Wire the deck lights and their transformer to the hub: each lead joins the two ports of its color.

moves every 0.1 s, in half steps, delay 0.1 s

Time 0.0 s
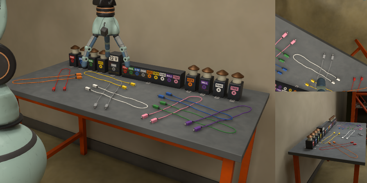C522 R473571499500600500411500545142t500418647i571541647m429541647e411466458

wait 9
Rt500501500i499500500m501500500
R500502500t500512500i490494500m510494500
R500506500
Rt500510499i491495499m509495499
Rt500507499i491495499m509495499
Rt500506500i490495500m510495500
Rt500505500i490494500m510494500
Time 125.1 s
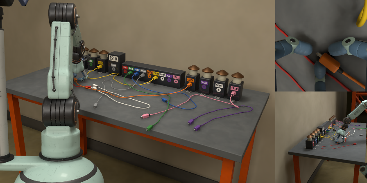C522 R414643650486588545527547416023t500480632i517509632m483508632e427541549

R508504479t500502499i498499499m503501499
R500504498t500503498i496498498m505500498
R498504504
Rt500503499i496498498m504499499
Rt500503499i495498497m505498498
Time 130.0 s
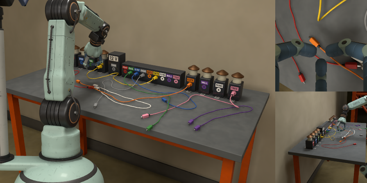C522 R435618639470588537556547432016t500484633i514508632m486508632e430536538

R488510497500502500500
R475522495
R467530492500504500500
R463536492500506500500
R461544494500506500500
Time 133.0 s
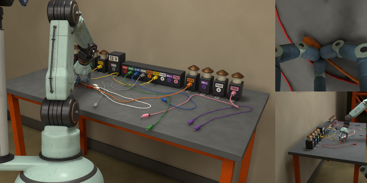C522 R421641637473588538551547428002t500490629i508502631m491502631e429538542

R500470500t500502500
R500468500i490497494m510497494
R502470500
R502480500t500503499i489497493
hold
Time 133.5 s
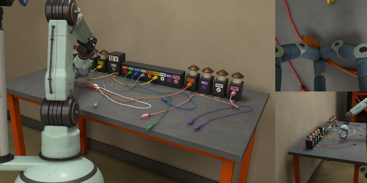C522 R422634637473588538551547428001t500490630i508502632m492502632e429537538

Rm511497493
Ri489496493
R500498500t500505498i487495491m513495491
R504480504504502500500t500509494i481492483m519492484
R513458507510506501500t500512492i478490479m522490480
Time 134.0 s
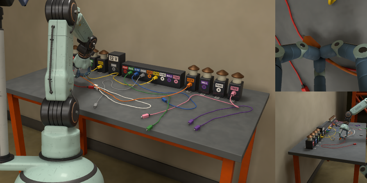C522 R422632637473588539550548428001t500491630i507502633m492502633e429536538

R527442505516514502500t500512491i477489478m523490479
R542438501519520504500
R562440497517528504500t500512491
R579448491517534504500t500513491
R589462486515538506500
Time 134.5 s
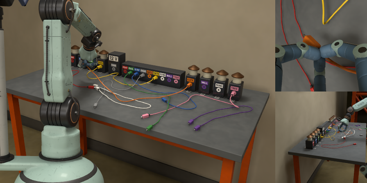C522 R436617638480580557533560427000t500491630i508502634m492502633e427533526

R595474483511540507500
R596490481509540507500i476489477m523489478
R596498481509542509500
R596506481507542509500
R596514481507542509500
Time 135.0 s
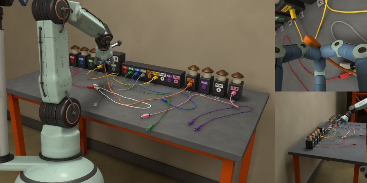C522 R462613633498573569499569427000t500492631i508502634m492502634e424533523

R595522483505540509500
R597528485503540510500
R595536487503538510500
R595542487503538510500
R592548492501534510500
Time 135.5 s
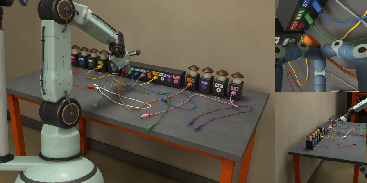C522 R489621630516571569467569436000t500492631i508502634m492502634e428535531

R588552498499530510500
R579552507499526508500
R564548513499520506500
R546536519500512504500
R533524522
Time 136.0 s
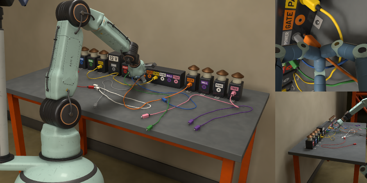C522 R508634632524573564449566444000t500492631i508502634m492502634e441540544

R516512514
R505504506500500500500
hold
hold
hold
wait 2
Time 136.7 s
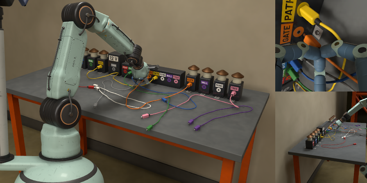C522 R510635634524573564449566445000t500492631i508502634m492502634e443541546

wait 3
R500498504504498498500
R503498510508496495500
R505498509506496495500
R507500509
R507500509502500500500
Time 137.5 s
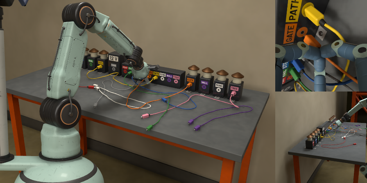C522 R511635636525570567452569446000t500492631i508502634m492502634e444542547

R505500511
R505498511
R508500515
R510500517
R510500517t500513490i475488476m524488477
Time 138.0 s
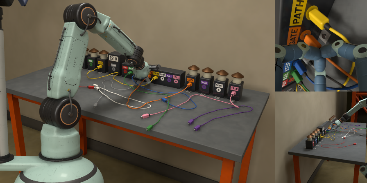C522 R512635638525570568452569446000t500493630i508503634m492503634e445542548

R510500519
R510502517
Ri475487476
hold
R503502510
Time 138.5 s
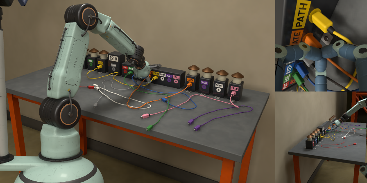C522 R513635639524570568452569446000t500494630i508504634m492504634e446543549

R500502502
R498502500
R498502498
Rm524487476
Ri475487475
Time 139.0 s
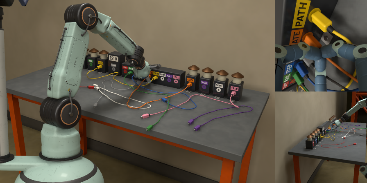C522 R513635638525569568452569447000t500492631i507502635m493502634e445542548

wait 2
Rt500512491i477489478m522489479
R500500498t500504496i488495488m511495488
Rt500495500i502503496m498503496
Rt500492501i507506498m493506498
R500498498t500492502i508508499m492507499
Ri508507501m494505501
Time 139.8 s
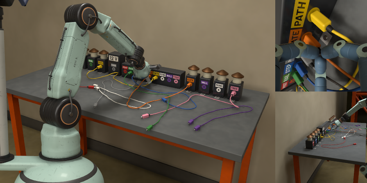C522 R512635638525569568452569447012t500485632i512506632m488507632e445542548

Ri505505501m498502501
Ri504503501m500500501
Ri502502501
R499494494
R498480478500500496500
R496470462497494490500i500500501
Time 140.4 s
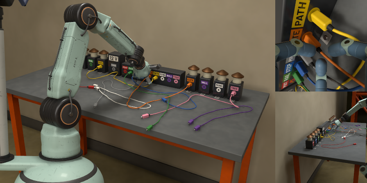C522 R512634637525569568452569447019t500483632i517510632m486508633e444541546

R497472454492482481500i499499501
R503480451487470471500i498498500
R505482451482462466500
R504486449480458464500
R504488449480456464500
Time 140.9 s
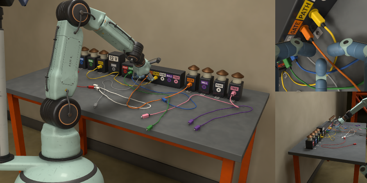C522 R513627624525570566484571431018t500483632i515509633m486508633e438537539

R505490451480454464500i499499500
R507490455478454464500
R507494457478454464500
R505494459478452464500
R505494459478452466500
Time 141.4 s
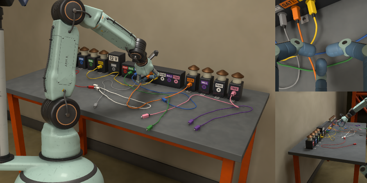C522 R514625611522574563539552424017t500483632i514508633m486508633e435536535

R506494461478452468500
R506496463478450468500
R504496463480450468500
R506494463481450470500
R506494465479450472500
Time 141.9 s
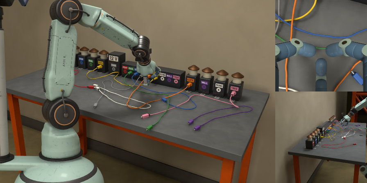C522 R515624601518580558581521446017t500483632i514508633m486508633e434535534

R506496467479448472500
R506496467479448472500
R504496465479446474500
R504496465479444476500
R506498467481446476500
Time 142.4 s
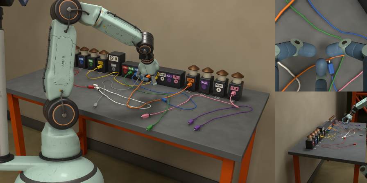C522 R517623591513586550599490491017t500483632i514508633m486508633e434535534

R506498467481446478500
R504496467480444480500
R506496467480444480500
R506498467482442482500
R505496469482442484500
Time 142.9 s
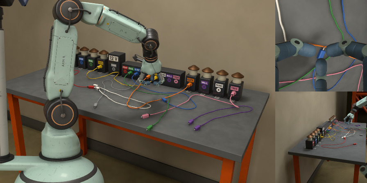C522 R518622582508592539586474544017t500483632i514508633m486508633e436536534

R505496469482442486500
R504496467482442486500
R506498467483442488500
R506498467481440490500
R506498467481440492500
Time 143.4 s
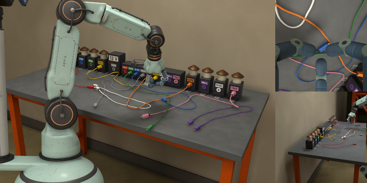C522 R519621573502596527545476586017t500483632i514508633m486508633e440536535

R506498467483440494500
R506498465484440498500
R506498465484440500500
R506498465484440500500
R504496465484440502500
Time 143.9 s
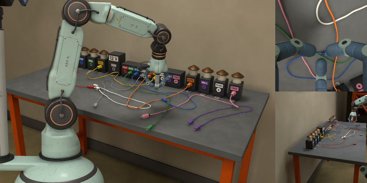C522 R521621563495599510490489599017t500483632i514508633m486508633e444537536

R506498463485440506500
R508498463485440508500
R508498461485442510500
R505498459487442513500
R507498457488442515500
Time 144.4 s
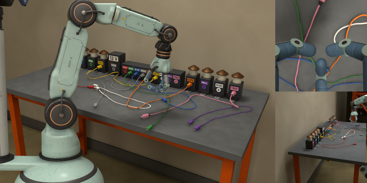C522 R523620552488599492439499579017t500483632i514508633m486508633e450539537

R507498455488442517500
R507498453488444521500
R508498449489446523500
R510498447489452525500
R508498447491458525500
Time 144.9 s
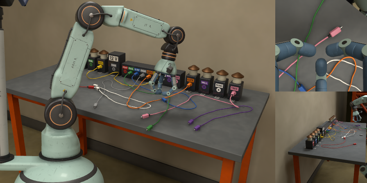C522 R525619539479594473408490539017t500483632i514508633m486508633e457541537

R509498451494466521500
R507498457496478517500
R504498465495490511500
hold
R502500496
